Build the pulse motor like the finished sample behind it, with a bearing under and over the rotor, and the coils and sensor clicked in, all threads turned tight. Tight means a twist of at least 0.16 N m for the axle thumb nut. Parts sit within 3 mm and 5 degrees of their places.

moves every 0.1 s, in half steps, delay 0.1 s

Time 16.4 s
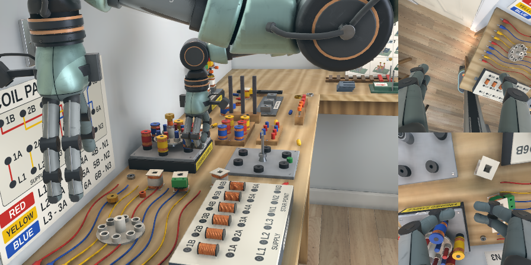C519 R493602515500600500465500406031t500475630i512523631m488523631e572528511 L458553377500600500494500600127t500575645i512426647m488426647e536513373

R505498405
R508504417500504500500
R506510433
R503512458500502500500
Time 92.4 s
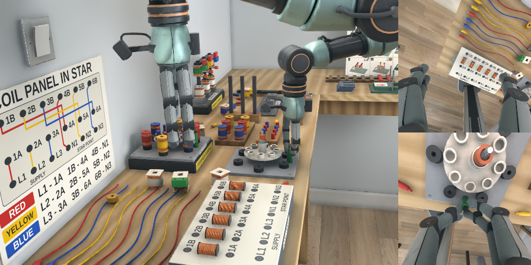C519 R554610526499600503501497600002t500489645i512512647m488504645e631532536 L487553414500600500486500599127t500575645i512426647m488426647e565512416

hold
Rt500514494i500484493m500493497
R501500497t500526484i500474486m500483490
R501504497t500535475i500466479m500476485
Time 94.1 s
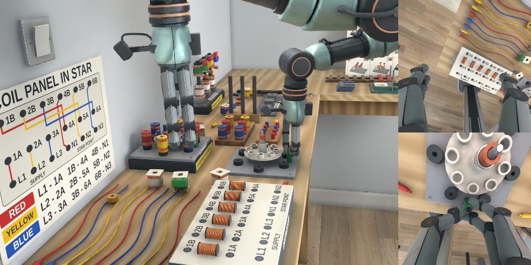C519 R553612525498600504501496600000t500496641i512515647m488495640e630533534 L487553414500600500486500599127t500575645i512426647m488426647e564512416

R503494503
hold
hold
hold
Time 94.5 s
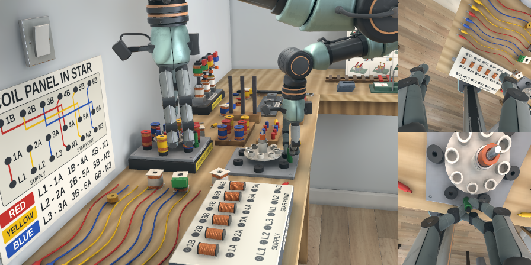C519 R553612525499600503501497600000t500495642i512515648m488495640e630533535 L487553414500600500486500599127t500575645i512426647m488426647e565513416

R503498503t500524484i500472487m500489493
Rt500509496i500490497m500496498
Rt500499500i500501500m500501500
Rt500498500i500502500m500502500
R503494501t500498499i500503499m500503499
R503486501t500497499i500504499m500504500
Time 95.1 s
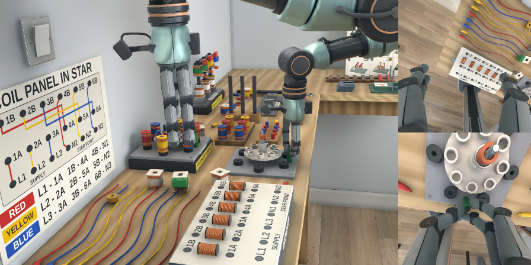C519 R554611525499600503501497600000t500492643i512517648m488497641e630533535 L487553414500600500487500599127t500575645i512426647m488426647e565512417

R500470504500502500500t500495501m500513504
R498460512t500493502i500500499m500516505
R495458530498502501500t500494502i500497499m500515505
R488460552498504501500t500496502i500497500m500509503
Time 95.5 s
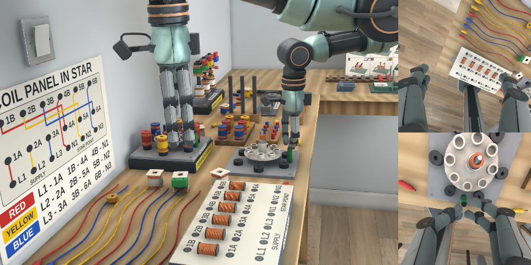C519 R553605527499600503502497600011t500486644i512519647m488509644e631532538 L487553414500600500487500599127t500575645i512426647m488426647e565512416

R483472576497504499500t500497501i500498500m500505502
R479484592497504499500
R477494598498504501500m500502501
R477500600500504500500
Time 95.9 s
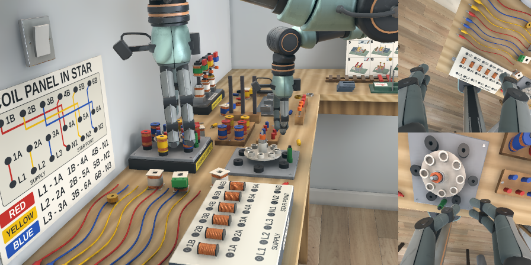C519 R549600544499600502505498600016t500483645i512517647m488515646e626526559 L487553415500600500487500599127t500575645i512426647m488426647e565512416

R478510597499504498500
R477518593498506501500
R481528576
R487534559500504500500
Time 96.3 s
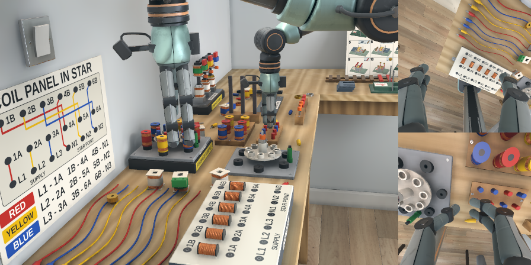C519 R544603565500600500509500600017t500483645i512517647m488516647e618516576 L487553415500600500487500599127t500575645i512426647m488426647e565512416

R493530537
R499520518
hold
R502500499
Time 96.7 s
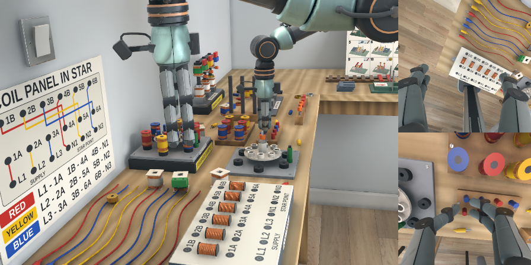C519 R542609572500600500510500599017t500483645i512517647m488516647e614517576 L487553415500600500487500599127t500575645i512426647m488426647e565513416

hold
hold
R502504499
R500512500
R500518500
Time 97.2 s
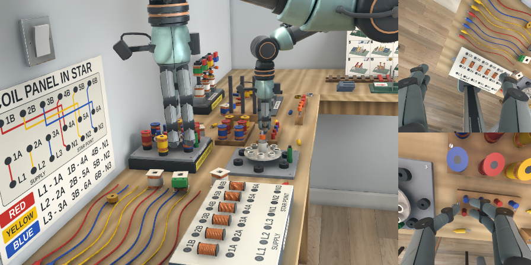C519 R542610572500600500510500599017t500483645i512517647m488516647e614517576 L487553415500600500486500599127t500575645i512426647m488426647e565513416

R499520498
R502516499
R501510497
hold
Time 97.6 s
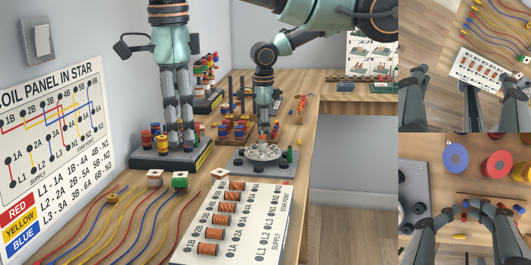C519 R541614572500600500510500599017t500483645i512517647m488516647e613520573 L487553415500600500487500599127t500575645i512426647m488426647e565513416

R502500499
hold
hold
Rt500503500i500496500m500496500
Rt500504500i500495500m500495500
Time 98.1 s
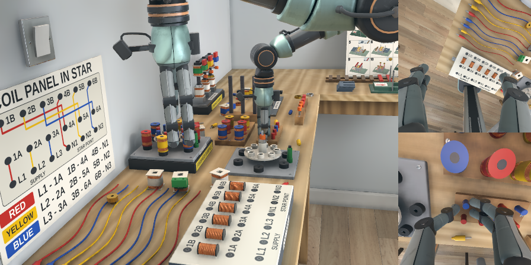C519 R541615572500600500510500599017t500483645i512517647m488516647e612520572 L487553415500600500487500599127t500575645i512426647m488426647e565513416

Rt500504500i500495500m500495500
Rt500504500i500495500m500495500
Rt500504500i500495500m500495500
Rt500504500i500499500m500495500
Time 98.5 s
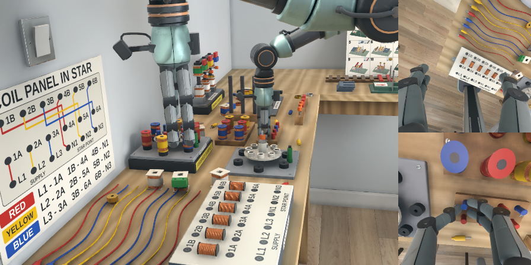C519 R541615572500600500510500599008t500487645i512512647m488511647e612520572 L487553415500600500487500599127t500575645i512426647m488426647e565513416

Rt500499500m500495500
Rt500502499i500495498m500499499
Rt500505498i500492497m500498498
Rt500507497m500498498
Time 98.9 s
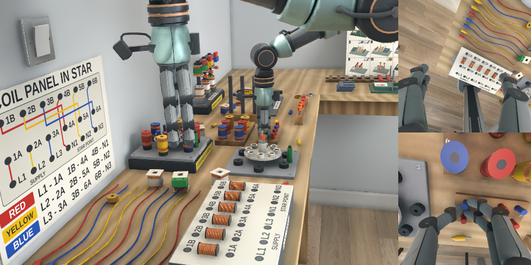C519 R541615572500600500510500599004t500488645i512512647m488506647e612520572 L487553415500600500487500599127t500575645i512426647m488426647e565513416

R503496497
R503490497t500505498i500492497
R502480495500502500500
R507468484500506500500m500499500
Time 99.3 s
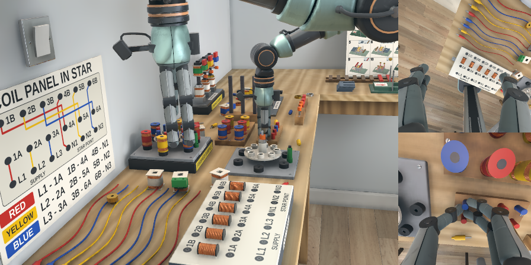C519 R541615572500600500510500599001t500490645i512512647m488504645e613520573 L487553415500600500487500599127t500575645i512426647m488426647e565513416

R514458471501508502500
R522450448503512501500
R528448429503514501500
R531456415503516501500
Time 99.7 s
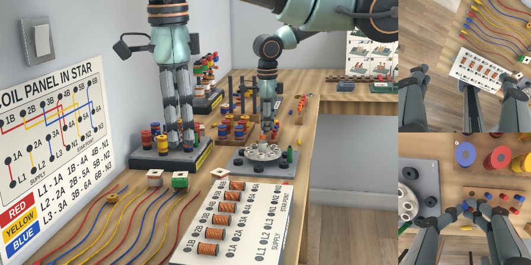C519 R544607566500600501516499599001t500490645i512512647m488504645e617517576 L487553415500600500487500599127t500575645i512426647m488426647e565513416

R529466405503516501500
R520478399503516501500
R509486398502516499500
R489492397502518499500
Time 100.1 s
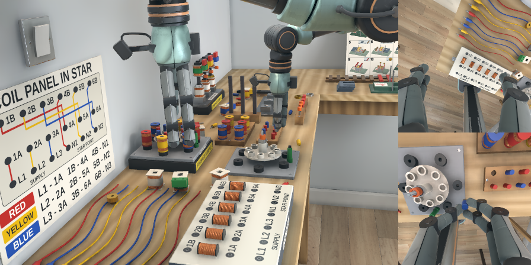C519 R549599547499600503528497596001t500490645i512512647m488504645e625523565 L487553415500600500486500599127t500575645i512426647m488426647e565512416

R472498403504516500500
R465506417504514500500
R466510436502512499500
R476512462500510500500
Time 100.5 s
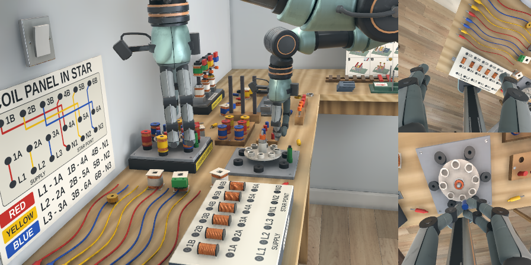C519 R544599527499600506539495592001t500490645i512512647m488504645e623534537 L487553414500600500487500599127t500575645i512426647m488426647e565512416

R488510481500508500500
R498506494
R503502497501500502500
hold
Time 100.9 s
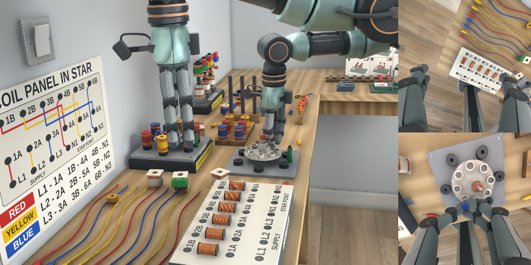C519 R541602522500600506544494590001t500490645i512512647m488504645e619536529 L487553414500600500487500599127t500575645i512426647m488426647e565513416

R502498499
hold
hold
R501498502
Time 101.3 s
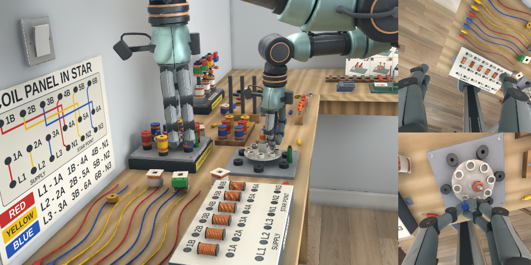C519 R541602521500600507544494590001t500490645i512512647m488504645e620536529 L487553414500600500487500599127t500575645i512426647m488426647e565512417

hold
hold
hold
R503504501
R503510501
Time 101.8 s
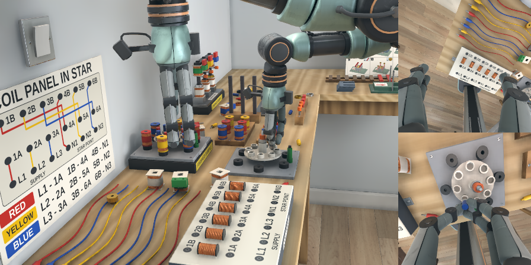C519 R541602522499600507544494590001t500490645i512512647m488504645e620536529 L487553414500600500487500599127t500575645i512426647m488426647e565512416

R503516501499500498500
R500520500
R500518500
R502514499
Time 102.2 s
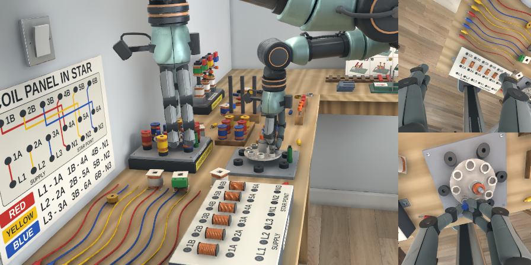C519 R541605522500600506544494590001t500490645i512512647m488504645e619536529 L487553414500600500487500599127t500575645i512426647m488426647e565513416

hold
R502500499
hold
hold
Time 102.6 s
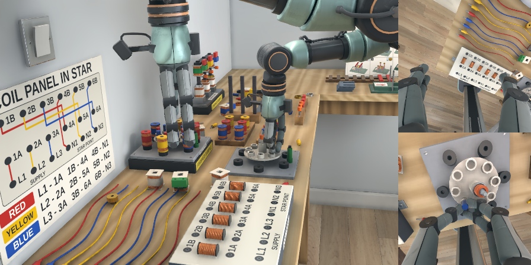C519 R541607522500600506544494590001t500490645i512512647m488504645e618536529 L487553414500600500486500599127t500575645i512426647m488426647e565513416

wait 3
R503498497
hold
R502498499
hold
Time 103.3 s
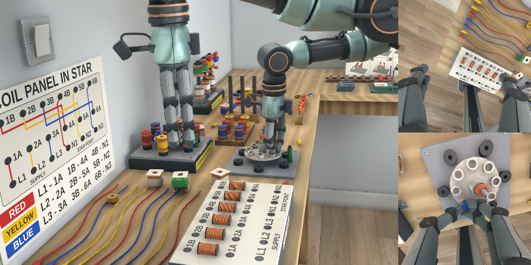C519 R541607522500600506544494590001t500490645i512512647m488504645e619536529 L487553414500600500487500599127t500575645i512426647m488426647e565513416

Rt500503499i500494498
Rt500501500i500498499
Rt500499500i500501500m500501500
Rt500498500i500502500m500503500
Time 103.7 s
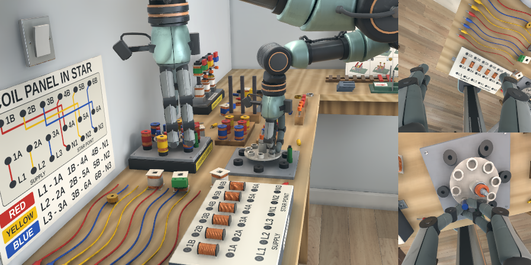C519 R541607522500600506544494590002t500489645i512512647m488504645e619536529 L487553414500600500487500599127t500575645i512426647m488426647e565513416

Rt500497500i500503500m500504500
Rt500496500i500504500m500505501
Rt500496500i500503499m500508501
Ri500501499m500508501
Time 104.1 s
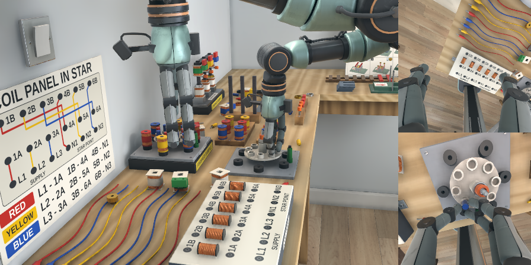C519 R541607522500600506544494590009t500486645i512516647m488508645e618536529 L487553414500600500487500599127t500575645i512426647m488426647e565513416

hold
Rm500504501
R502496499t500499500
R502490499
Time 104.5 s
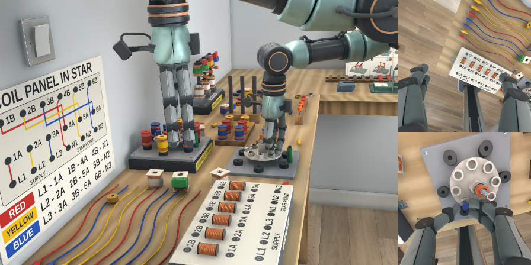C519 R541607522500600506544494590015t500484645i512516646m488515646e618536529 L487553414500600500487500599127t500575645i512426647m488426647e565513416

R503482501500498500500
R506470510498492501500
R510462524498486501500
R513466549498480501500
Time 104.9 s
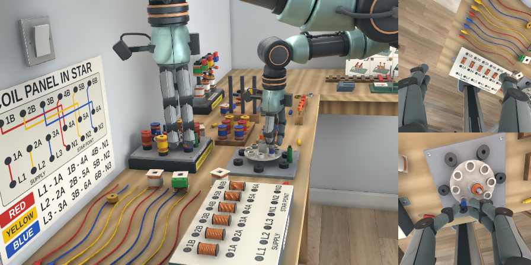C519 R541603523500600506540495591016t500483645i512516646m488515647e619536531 L487553414500600500487500599127t500575645i512426647m488426647e565513416

R517476571498474501500
R523486590497472499500
R526494602497474499500 L503498501
R527498605497474499500
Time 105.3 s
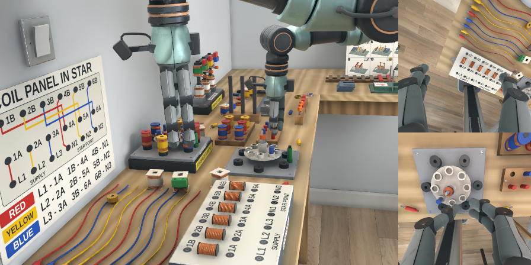C519 R545598539499600504523496597016t500483645i512516646m488515647e622531551 L487553414500600500487500599127t500575645i512426647m488426647e565513416

R526498604497474499500
R526498604498472501500
R526498604498472501500
R526500604499472498500
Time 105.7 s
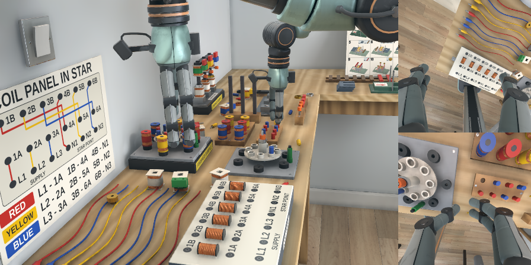C519 R550599562499600502503498600016t500483645i512516646m488515647e622513579 L487553415500600500487500599127t500575645i512426647m488426647e565513416

R526504602499474498500
R525514600497474499500
R524524592498474501500
R521534580500476500500
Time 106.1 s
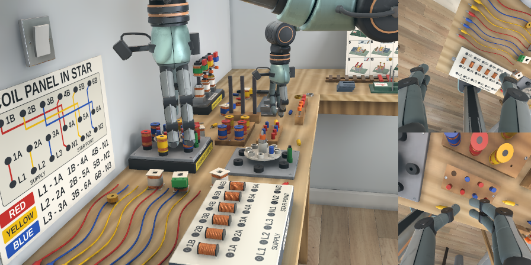C519 R555601584500600500483500599016t500483645i512516646m488515647e617494594 L487553415500600500487500599127t500575645i512426647m488426647e565512416

R518538562500478500500
R511532539500482500500
R507520519500488500500
R504508505
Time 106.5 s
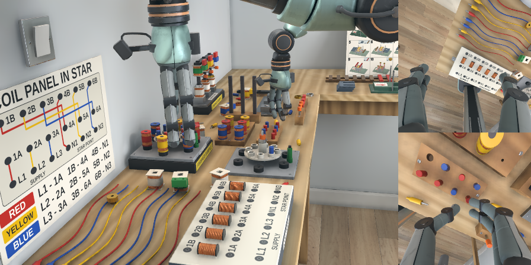C519 R557609595500600499469500595016t500483645i512516646m488515647e617496592 L487553415500600500487500599127t500575645i512426647m488426647e565513416

hold
R502498499502500499500
hold
hold
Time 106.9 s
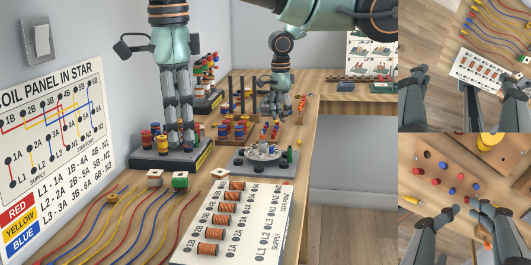C519 R557610596500600500468500595016t500483645i512516646m488515647e617498591 L487553415500600500486500599127t500575645i512426647m488426647e565513416

hold
hold
R503498497
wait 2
R504496499
hold
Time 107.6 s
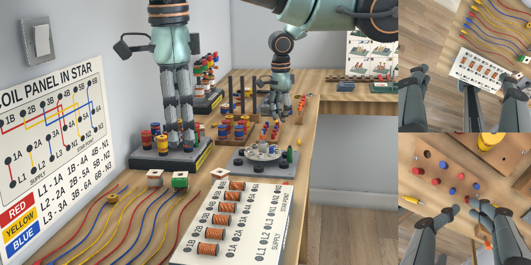C519 R558610596500600500468500595016t500483645i512516646m488515647e617498591 L487553415500600500487500599127t500575645i512426647m488426647e565513416

hold
R497498499
R495500498
R493506499
